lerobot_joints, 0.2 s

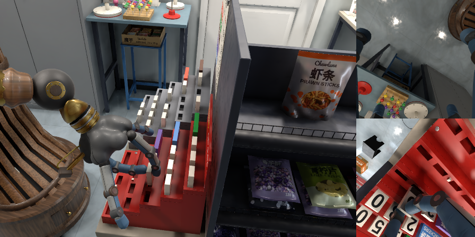R joints 57 82 -107 97 52 -45 -44, 843 -316 132, 59 12 -80, -19 98 0, 195, tips 0 -142 158, -11 0 160, 0 140 160, -32 0 184. L joints -9 100 80 117 -104 -95 -20, 426 613 404, 0 0 -100, 0 -100 0, 195, tips 0 110 179, 110 0 179, 0 -110 179, -110 0 179. Torso joints 381. Camera 1040 -727 665, -21 75 -62, 96 29 4
{"right_j1.pos": 56.9, "right_j2.pos": 81.5, "right_j3.pos": -107.1, "right_j4.pos": 97.1, "right_j5.pos": 51.8, "right_j6.pos": -44.8, "right_j7.pos": -43.5, "right_grip.pos": 100, "right_thumb_x.pos": 0.0, "right_thumb_y.pos": -141.5, "right_thumb_z.pos": 157.9, "right_index_x.pos": -11.3, "right_index_y.pos": 0.1, "right_index_z.pos": 160.4, "right_middle_x.pos": 0.0, "right_middle_y.pos": 140.3, "right_middle_z.pos": 160.4, "right_ring_x.pos": -32.0, "right_ring_y.pos": 0.4, "right_ring_z.pos": 184.5, "left_j1.pos": -9.0, "left_j2.pos": 100.3, "left_j3.pos": 79.5, "left_j4.pos": 117.1, "left_j5.pos": -103.8, "left_j6.pos": -94.5, "left_j7.pos": -19.6, "left_grip.pos": 100, "left_thumb_x.pos": 0.0, "left_thumb_y.pos": 109.8, "left_thumb_z.pos": 178.8, "left_index_x.pos": 109.8, "left_index_y.pos": 0.0, "left_index_z.pos": 178.8, "left_middle_x.pos": 0.0, "left_middle_y.pos": -109.8, "left_middle_z.pos": 178.8, "left_ring_x.pos": -109.9, "left_ring_y.pos": 0.0, "left_ring_z.pos": 178.8, "t1.pos": 380.9}

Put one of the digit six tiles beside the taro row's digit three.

{"right_j1.pos": 56.0, "right_j2.pos": 82.1, "right_j3.pos": -107.3, "right_j4.pos": 96.8, "right_j5.pos": 52.5, "right_j6.pos": -46.0, "right_j7.pos": -43.7, "right_grip.pos": 100, "right_thumb_x.pos": 0.0, "right_thumb_y.pos": -141.7, "right_thumb_z.pos": 157.6, "right_index_x.pos": -12.7, "right_index_y.pos": 0.0, "right_index_z.pos": 159.1, "right_middle_x.pos": 0.0, "right_middle_y.pos": 140.0, "right_middle_z.pos": 160.7, "right_ring_x.pos": -27.9, "right_ring_y.pos": 0.6, "right_ring_z.pos": 183.0, "left_j1.pos": -9.0, "left_j2.pos": 100.3, "left_j3.pos": 79.5, "left_j4.pos": 117.1, "left_j5.pos": -103.8, "left_j6.pos": -94.5, "left_j7.pos": -19.6, "left_grip.pos": 100, "left_thumb_x.pos": 0.0, "left_thumb_y.pos": 109.8, "left_thumb_z.pos": 178.8, "left_index_x.pos": 109.9, "left_index_y.pos": 0.0, "left_index_z.pos": 178.8, "left_middle_x.pos": 0.0, "left_middle_y.pos": -109.9, "left_middle_z.pos": 178.8, "left_ring_x.pos": -109.9, "left_ring_y.pos": 0.0, "left_ring_z.pos": 178.8, "t1.pos": 380.8}
